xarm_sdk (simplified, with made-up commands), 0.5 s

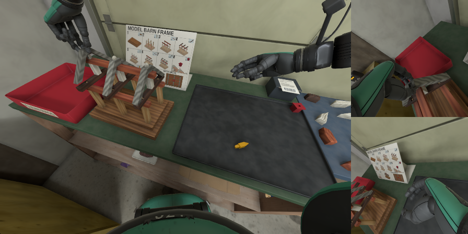R 477 -251 232, 0 87 -49, 94 -16 -29, 30, tips 15 25 125, 24 69 126, 6 69 125, -10 40 66, -21 39 59. L 594 262 279, 1 4 -100, -45 -89 -4, 15, tips 14 -36 126, 21 -65 128, 3 -65 128, -10 -40 67, -22 -39 59. Base. Camera 135 -7 447, 62 -6 -78, -9 -100 1
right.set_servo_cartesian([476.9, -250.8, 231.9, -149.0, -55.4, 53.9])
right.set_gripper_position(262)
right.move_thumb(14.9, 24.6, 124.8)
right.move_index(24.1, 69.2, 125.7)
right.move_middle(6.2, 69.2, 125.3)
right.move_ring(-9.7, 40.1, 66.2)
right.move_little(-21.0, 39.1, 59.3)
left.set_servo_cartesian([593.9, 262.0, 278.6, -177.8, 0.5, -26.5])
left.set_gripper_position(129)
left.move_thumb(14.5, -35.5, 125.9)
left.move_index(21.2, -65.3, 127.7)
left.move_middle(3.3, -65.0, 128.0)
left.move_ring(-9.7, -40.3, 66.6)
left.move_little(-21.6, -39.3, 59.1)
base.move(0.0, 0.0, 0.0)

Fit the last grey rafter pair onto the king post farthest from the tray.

right.set_servo_cartesian([477.2, -250.7, 231.8, -148.9, -55.4, 53.8])
right.set_gripper_position(261)
right.move_thumb(14.8, 24.8, 124.8)
right.move_index(23.7, 69.3, 125.7)
right.move_middle(5.6, 69.5, 125.5)
right.move_ring(-9.8, 40.1, 66.3)
right.move_little(-21.6, 38.8, 59.4)
left.set_servo_cartesian([593.9, 263.1, 265.1, -177.7, 0.1, -26.5])
left.set_gripper_position(4)
left.move_thumb(15.1, -55.0, 119.5)
left.move_index(20.8, -56.3, 125.6)
left.move_middle(4.4, -55.7, 124.5)
left.move_ring(-9.7, -40.4, 66.7)
left.move_little(-21.4, -39.3, 59.1)
base.move(-0.1, -0.1, 0.0)
